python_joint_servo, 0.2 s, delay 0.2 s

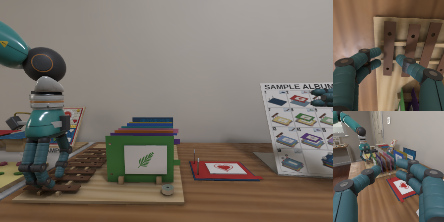R joints 87 25 -8 36 117 -95 7, 629 -16 214, -22 98 0, 98 22 0, 26, tips 0 -22 146, 12 21 146, -12 20 146. L joints 97 124 -98 130 -88 61 61, 308 455 44, 1 1 -100, 83 55 1, 25, tips 0 22 145, 12 -21 147, -12 -21 147. Torso joints 400. Base. Head 36 4. Camera 172 53 212, 81 58 -8, 58 -81 0
right.servo_j([1.516, 0.433, -0.136, 0.624, 2.044, -1.656, 0.119])
right.gripper.move(0.026)
right.move_thumb(0.000, -0.022, 0.146)
right.move_index(0.012, 0.021, 0.146)
right.move_middle(-0.012, 0.020, 0.146)
left.servo_j([1.694, 2.159, -1.705, 2.276, -1.535, 1.069, 1.057])
left.gripper.move(0.025)
left.move_thumb(0.000, 0.022, 0.145)
left.move_index(0.012, -0.021, 0.147)
left.move_middle(-0.012, -0.021, 0.147)
torso.move(0.400)
base.move(0.000, 0.000, 0.000)
head.move(0.620, 0.077)

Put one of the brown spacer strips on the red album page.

right.move_thumb(0.000, -0.021, 0.145)
right.move_middle(-0.012, 0.021, 0.146)
left.servo_j([1.668, 2.135, -1.727, 2.269, -1.567, 1.026, 1.075])
